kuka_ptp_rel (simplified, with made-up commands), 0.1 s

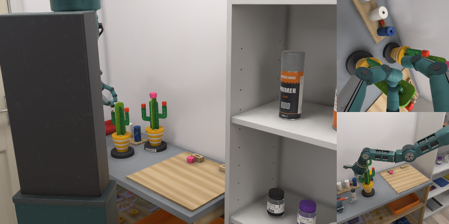R joints -18 51 44 0 -66 102, 717 114 232, 43 -51 -74, -19 -85 48, 12, tips 0 8 138, 21 12 153, -10 6 149. Torso joints 804. Base. Camera -955 -390 724, 94 14 -30, 13 -99 -3

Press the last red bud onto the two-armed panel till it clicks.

PTP_REL {A1 -1.04, A2 -0.32, A3 1.67, A4 -2.48, A5 -0.67, A6 0.72}
GRIP(28.7)
SET_thumb({thumb_x 0.0, thumb_y -2.1, thumb_z 0.4})
SET_index({index_x 1.0, index_y 0.2, index_z 0.1})
